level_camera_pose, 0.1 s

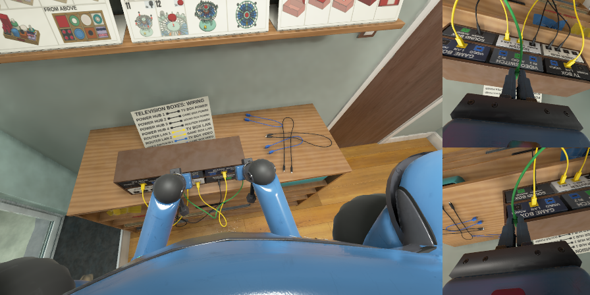R 84 666 299, -14 90 42, -98 -6 -19, 10. L -152 646 255, -7 89 46, -99 0 -16, 10. Base. Camera 873, 0 85 53, 100 0 0
R521667325486590542402494481010 L462661314493589546401500484010 B500500500

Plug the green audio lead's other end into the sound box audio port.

R524674319473590535404479480000 L462662314492588546401500484000
